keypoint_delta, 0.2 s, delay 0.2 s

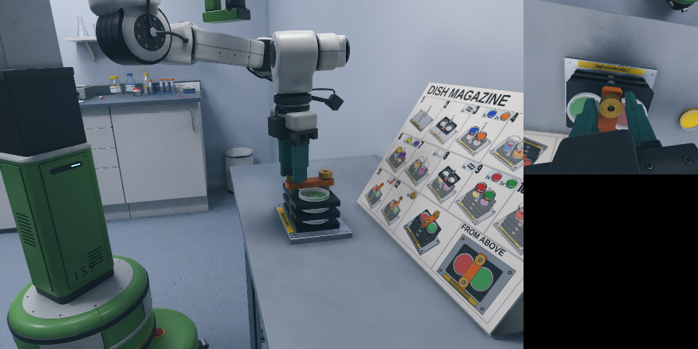R 54 221 672, 0 100 0, -46 0 89, 35. Base. Camera 333, -1 31 95, 100 4 0

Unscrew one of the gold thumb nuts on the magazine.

R499500500452500498550500500
